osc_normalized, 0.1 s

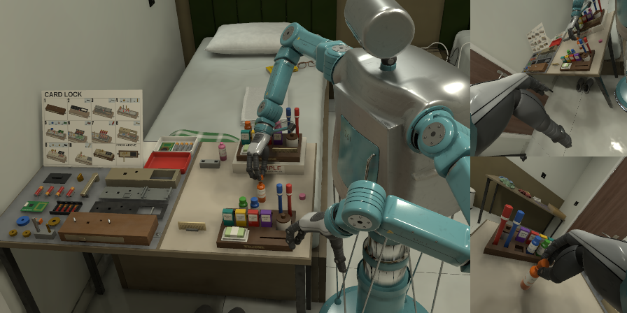R 323 -269 902, 11 33 -94, 79 54 28, 16, tips 15 31 124, 24 62 125, 6 61 125. L 395 305 1102, 1 0 -100, -47 88 -1, 96, tips 15 12 123, 21 -106 124, 4 -106 125. Base. Camera 728 971 1854, -21 -80 -55, -95 31 -9

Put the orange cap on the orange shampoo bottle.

[-0.003, 0.004, -0.010, -0.017, 0.027, -0.035, 0.98, 0.000, 0.000, 0.000, 0.000, 0.000, 0.000, 0.000, 0.000, 0.000, 0.000, 0.000, 0.000, 0.000, 0.000, 0.000, -1.00, 0.000, 0.000, 0.000, 0.000, 0.000, 0.000, 0.000, 0.000, 0.000, 0.000, 0.000, 0.000]
